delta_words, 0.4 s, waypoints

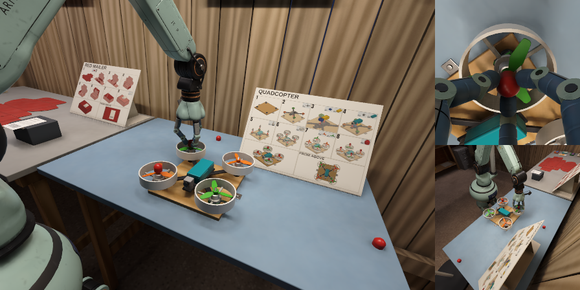R -74 312 644, 1 100 1, 100 -1 1, 18, tips 0 -17 146, 16 9 146, -13 9 146. Base. Camera 406, 3 45 90, 100 -7 0

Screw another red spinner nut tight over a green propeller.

R left 1 down 2 near 1 cw 48 close 15t500515493i482489489m516488490 B500500500
